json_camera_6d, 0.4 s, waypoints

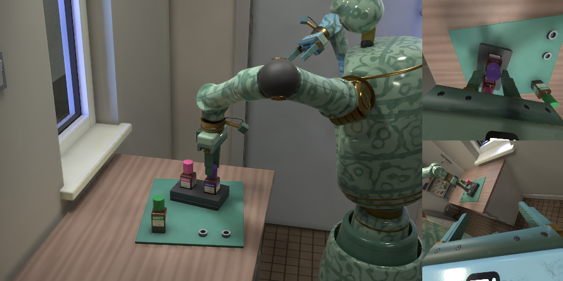R 306 -294 1965, -70 67 -26, -36 -1 93, 110. L 3 77 1554, -1 90 43, -39 39 -83, 40. Base. Camera 849, 1 -90 -43
{"right": {"position": [0.306, -0.294, 1.965], "rotation": [-0.621, -0.742, -0.250, -0.361, -0.012, 0.933], "gripper": 0.110}, "left": {"position": [0.003, 0.077, 1.554], "rotation": [0.921, 0.179, -0.345, -0.388, 0.394, -0.833], "gripper": 0.040}, "base": [0.000, 0.000, 0.000]}

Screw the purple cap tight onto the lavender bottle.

{"right": {"position": [0.306, -0.294, 1.965], "rotation": [-0.621, -0.743, -0.251, -0.361, -0.013, 0.932], "gripper": 0.110}, "left": {"position": [0.003, 0.077, 1.554], "rotation": [0.997, -0.019, 0.076, 0.077, 0.431, -0.899], "gripper": 0.040}, "base": [0.000, 0.000, 0.000]}
